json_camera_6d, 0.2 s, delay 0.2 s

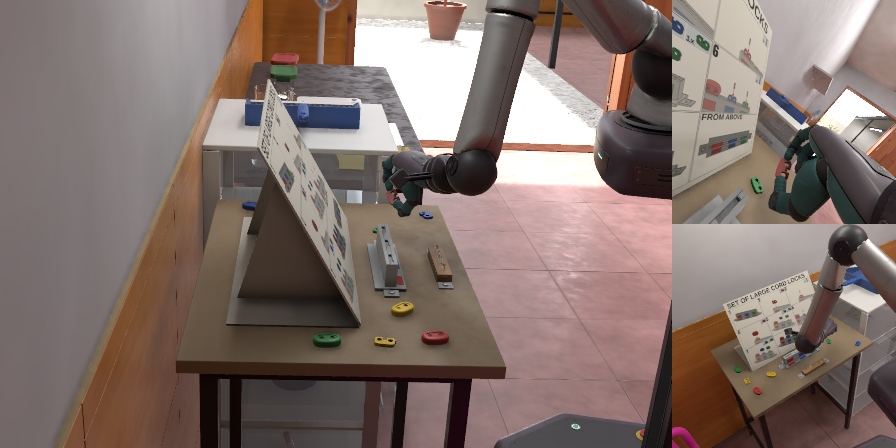R 100 -44 1535, -27 60 75, -33 -79 51, 14, tips 18 26 107, 18 66 108, 6 44 65, -10 42 57, -22 41 52. Base. Camera 1373, 4 -93 -37
{"arm": {"position": [0.100, -0.044, 1.535], "rotation": [-0.903, 0.111, -0.416, -0.334, -0.790, 0.514], "gripper": 0.014, "thumb": [0.018, 0.026, 0.107], "index": [0.018, 0.066, 0.108], "middle": [0.006, 0.044, 0.065], "ring": [-0.010, 0.042, 0.057], "little": [-0.022, 0.041, 0.052]}, "base": [0.000, 0.000, 0.000]}

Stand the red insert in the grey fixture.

{"arm": {"position": [0.099, -0.039, 1.499], "rotation": [-0.724, 0.375, -0.579, -0.617, -0.727, 0.300], "gripper": 0.010, "thumb": [0.018, 0.027, 0.105], "index": [0.018, 0.061, 0.106], "middle": [0.006, 0.044, 0.065], "ring": [-0.010, 0.043, 0.057], "little": [-0.022, 0.041, 0.052]}, "base": [0.000, 0.000, 0.000]}
